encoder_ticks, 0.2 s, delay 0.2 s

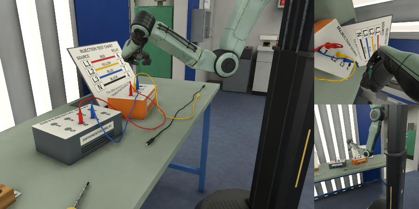R joints -5 15 107 -59 -105 -4, 525 -156 208, -47 -59 -66, 81 -58 -7, 10, tips 22 36 129, 23 77 130, 8 53 90, -13 49 79. Torso joints 754. Base. Camera 584 905 400, -11 -93 -34, -99 12 0
1991,2214,3266,1379,850,2007,10,22,36,129,23,77,130,8,53,90,-13,49,79,754,0,0,2048

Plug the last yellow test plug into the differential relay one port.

2186,2109,3445,1615,874,1906,10,22,36,129,23,78,130,8,53,90,-13,48,79,754,0,0,2048
